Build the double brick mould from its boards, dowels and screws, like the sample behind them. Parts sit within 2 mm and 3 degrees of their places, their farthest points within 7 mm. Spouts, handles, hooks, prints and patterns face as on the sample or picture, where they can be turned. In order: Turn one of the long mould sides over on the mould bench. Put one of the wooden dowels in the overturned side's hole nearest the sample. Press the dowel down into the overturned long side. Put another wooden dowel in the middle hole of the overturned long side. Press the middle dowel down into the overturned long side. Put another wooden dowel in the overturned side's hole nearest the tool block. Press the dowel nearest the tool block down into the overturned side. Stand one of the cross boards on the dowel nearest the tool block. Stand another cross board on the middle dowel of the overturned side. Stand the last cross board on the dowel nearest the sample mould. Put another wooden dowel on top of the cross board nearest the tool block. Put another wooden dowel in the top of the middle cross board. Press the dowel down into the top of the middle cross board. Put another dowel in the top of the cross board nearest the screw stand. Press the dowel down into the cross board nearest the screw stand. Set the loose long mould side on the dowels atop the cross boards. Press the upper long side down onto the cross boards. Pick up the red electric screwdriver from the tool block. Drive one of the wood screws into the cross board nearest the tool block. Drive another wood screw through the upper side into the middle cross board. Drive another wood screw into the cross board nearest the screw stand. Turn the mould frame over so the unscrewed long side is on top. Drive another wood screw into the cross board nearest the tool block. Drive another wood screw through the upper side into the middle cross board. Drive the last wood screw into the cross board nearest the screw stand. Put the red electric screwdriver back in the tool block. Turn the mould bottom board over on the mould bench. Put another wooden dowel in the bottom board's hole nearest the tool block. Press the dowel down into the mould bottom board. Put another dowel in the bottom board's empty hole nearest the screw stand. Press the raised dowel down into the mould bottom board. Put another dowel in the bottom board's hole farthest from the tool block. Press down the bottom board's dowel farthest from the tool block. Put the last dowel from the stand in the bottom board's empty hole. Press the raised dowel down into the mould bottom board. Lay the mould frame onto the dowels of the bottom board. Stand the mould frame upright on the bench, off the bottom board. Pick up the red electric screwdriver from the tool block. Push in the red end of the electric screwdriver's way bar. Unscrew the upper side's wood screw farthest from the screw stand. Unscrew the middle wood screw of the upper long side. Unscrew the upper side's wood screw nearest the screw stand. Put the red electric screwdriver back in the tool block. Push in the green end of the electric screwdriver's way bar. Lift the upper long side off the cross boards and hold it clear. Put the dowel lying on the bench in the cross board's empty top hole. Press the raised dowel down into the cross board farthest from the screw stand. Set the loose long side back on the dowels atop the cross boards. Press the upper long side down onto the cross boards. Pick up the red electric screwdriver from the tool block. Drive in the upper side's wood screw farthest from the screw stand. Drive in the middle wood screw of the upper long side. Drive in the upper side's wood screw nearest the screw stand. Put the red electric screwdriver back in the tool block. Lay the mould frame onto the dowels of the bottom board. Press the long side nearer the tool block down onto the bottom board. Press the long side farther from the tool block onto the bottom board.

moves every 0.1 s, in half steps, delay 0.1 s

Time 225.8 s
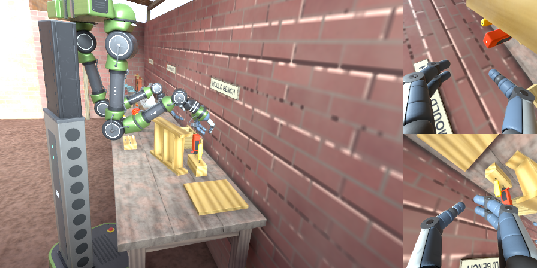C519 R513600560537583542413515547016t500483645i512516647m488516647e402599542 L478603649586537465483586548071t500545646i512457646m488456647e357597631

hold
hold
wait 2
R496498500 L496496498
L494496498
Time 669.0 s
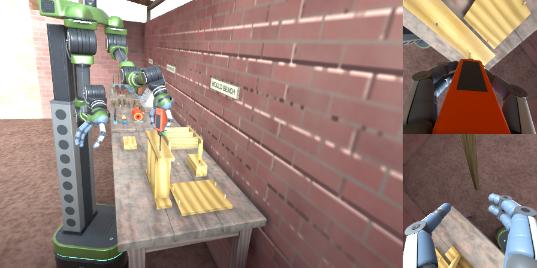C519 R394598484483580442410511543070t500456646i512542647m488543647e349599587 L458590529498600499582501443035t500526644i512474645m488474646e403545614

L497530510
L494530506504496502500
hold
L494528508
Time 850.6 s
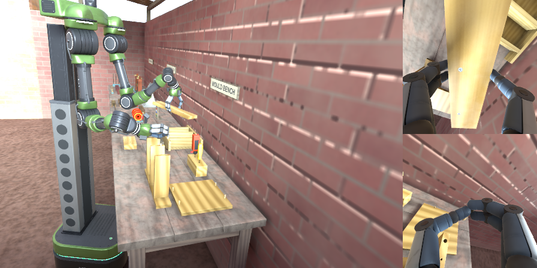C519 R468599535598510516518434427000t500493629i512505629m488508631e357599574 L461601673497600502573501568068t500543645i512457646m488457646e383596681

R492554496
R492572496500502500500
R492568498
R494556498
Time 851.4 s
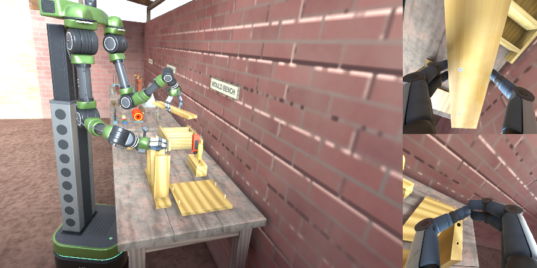C519 R467616534598510515518434427000t500493629i512505629m488508631e356599576 L461601673497600502573501568068t500543645i512457646m488457646e383596681

hold
hold
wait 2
R496498500
hold
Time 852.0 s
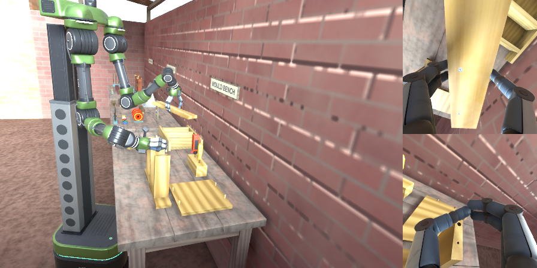C519 R467616534598510515518434427000t500493629i512505629m488508631e356599576 L461601673497600502573501568068t500543645i512457646m488457646e383596681

hold
hold
hold
R496504502500500494500
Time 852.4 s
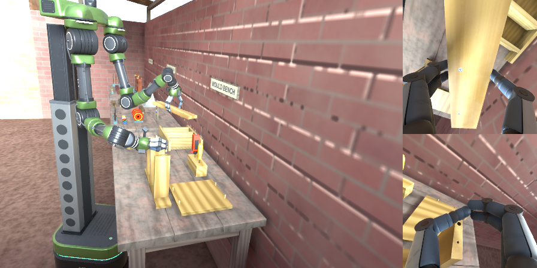C519 R466616534598510515518434427000t500493629i512505629m488508631e356599576 L461601673497600502573501568068t500543645i512457646m488457646e383596681

R496510500497500490500
R496514500497500490500
R496512500
R496510502
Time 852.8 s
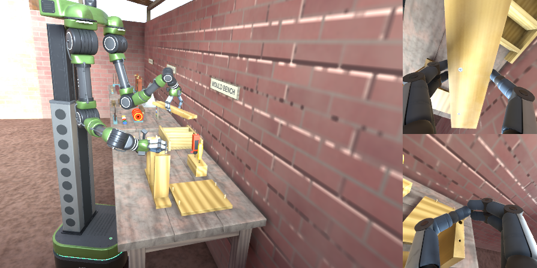C519 R466617534599505515515433428000t500493629i512505629m488508631e355599576 L461601673497600502573501568068t500543645i512457646m488457646e383596681

R496508502
R498506502
R498504500
R498504500
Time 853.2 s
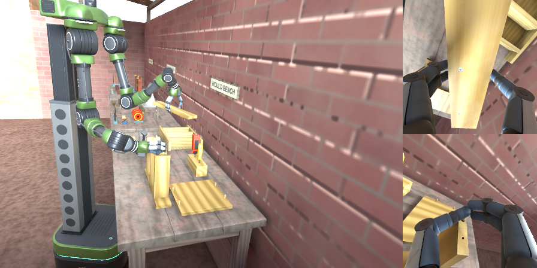C519 R466619534599505515515433428000t500493629i512505629m488508631e355599577 L461601673497600502573501568068t500543645i512457646m488457646e383596681

R498504500
R498504502
R498504502
hold
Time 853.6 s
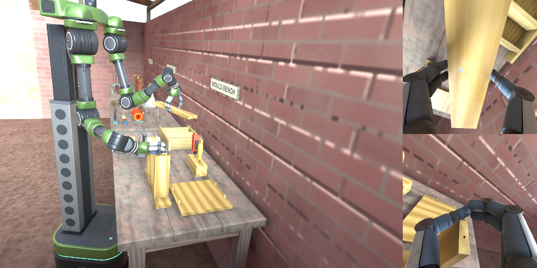C519 R466620534599505515515433428000t500493629i512505629m488508631e355599576 L461601673497600502573501568068t500543645i512457646m488457646e383596681

hold
hold
R498502500
R498504500
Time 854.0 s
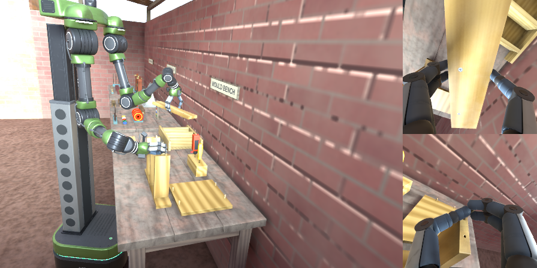C519 R466620534599505515515432428000t500493629i512505629m488508631e355599576 L461601673497600502573501568068t500543645i512457646m488457646e383596681

hold
R498504500
hold
hold
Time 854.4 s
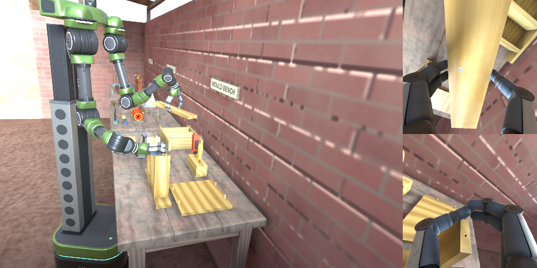C519 R466621534599505515515432428000t500493629i512505629m488508631e355599576 L461601673497600502573501568068t500543645i512457646m488457646e383596681

hold
hold
hold
hold
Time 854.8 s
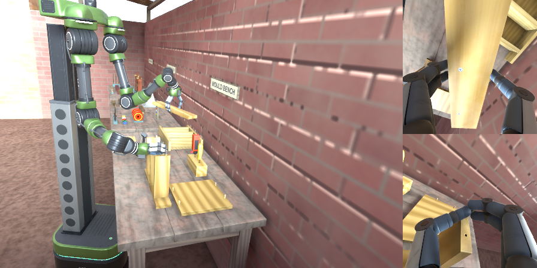C519 R466621534599505515515432428000t500493629i512505629m488508631e356599576 L461601673497600502573501568068t500543645i512457646m488457646e383596681

R498502500
R498504500
hold
hold
hold
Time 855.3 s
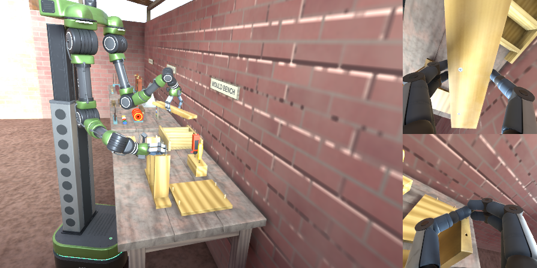C519 R466621534599505515515432428000t500493629i512505629m488508631e356599576 L461601673497600502573501568068t500543645i512457646m488457646e383596681

hold
R498500500
R498498500
R498496500
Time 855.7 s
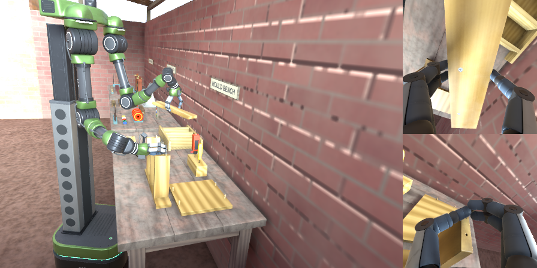C519 R466621534599505515515432428000t500493629i512505629m488508631e356599576 L461601673497600502573501568068t500543645i512457646m488457646e383596681

hold
hold
R498496500500500498500
hold
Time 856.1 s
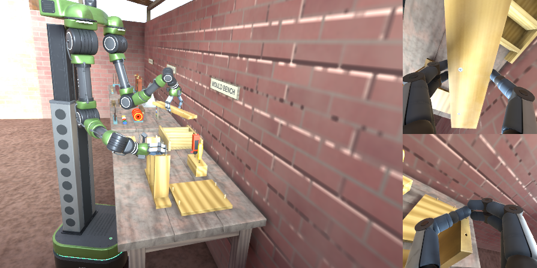C519 R466621534599505515515433428000t500493629i512505629m488507631e355600576 L461601673497600502573501568068t500543645i512457646m488457646e383596681

hold
hold
Rm500497498
R498498502t500501500m500501500
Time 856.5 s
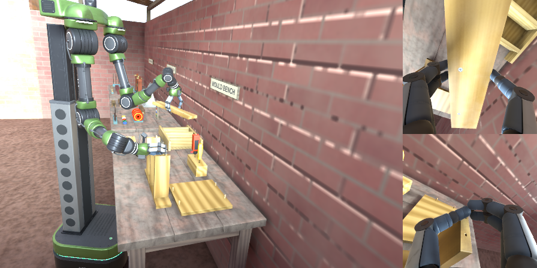C519 R466621534599505515514433428000t500493629i512505629m488507631e355599576 L461601673497600502573501568068t500543645i512457646m488457646e383596681

Rt500498500i500502500m500502500
Rt500497500i500503500m500503500
Rt500495500i500505500m500504500
Rt500491500i500509500m500508499
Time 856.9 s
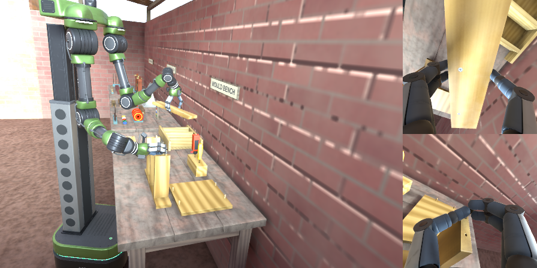C519 R466621534599504515514432428000t500491629i512507629m488509631e355599576 L461601673497600502573501568068t500543645i512457646m488457646e383596681

Rt500492500i500508501
hold
Ri500503501m500502500
R494496500t500500501i500502501
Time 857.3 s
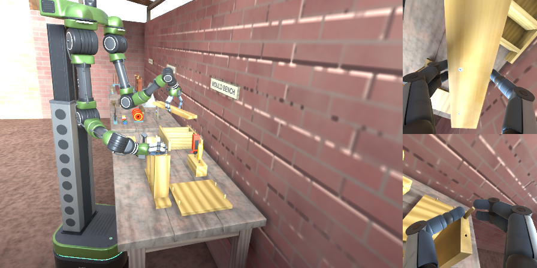C519 R466621534599505515514432428015t500483629i512514630m488516630e355599576 L461601673497600502573501568068t500543645i512457646m488457646e383596681

R482494499
R466486496
R454466495
R451446493
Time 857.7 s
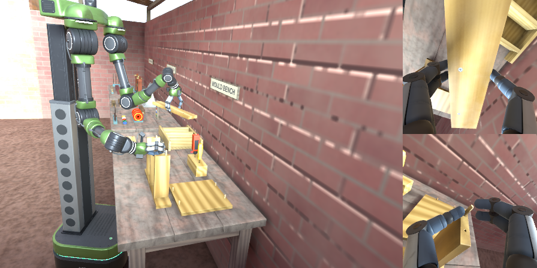C519 R463620533599505515514432428016t500483630i512516631m488516630e354600577 L461601673497600502573501568068t500543645i512457646m488457646e383596681

R466452496
hold
R494490500
hold
